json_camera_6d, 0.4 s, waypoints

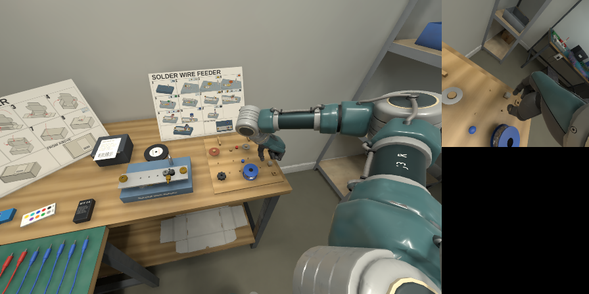R 181 40 664, 0 72 70, 98 -14 15, 13, tips 15 27 124, 15 67 126, 7 44 74, -10 40 66, -21 39 60. Base. Head -31 44. Camera 555, 0 -72 -70
{"arm": {"position": [0.181, 0.040, 0.664], "rotation": [-0.202, -0.681, 0.703, 0.979, -0.139, 0.148], "gripper": 0.013, "thumb": [0.015, 0.027, 0.124], "index": [0.015, 0.067, 0.126], "middle": [0.007, 0.044, 0.074], "ring": [-0.010, 0.040, 0.066], "little": [-0.021, 0.039, 0.060]}, "base": [0.000, 0.000, 0.000], "head": [-0.542, 0.768]}

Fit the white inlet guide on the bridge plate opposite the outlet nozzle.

{"arm": {"position": [0.201, 0.043, 0.676], "rotation": [-0.204, -0.685, 0.699, 0.979, -0.141, 0.147], "gripper": 0.013, "thumb": [0.015, 0.028, 0.124], "index": [0.015, 0.066, 0.125], "middle": [0.006, 0.044, 0.074], "ring": [-0.010, 0.040, 0.065], "little": [-0.021, 0.039, 0.060]}, "base": [0.000, 0.000, 0.000], "head": [-0.541, 0.769]}
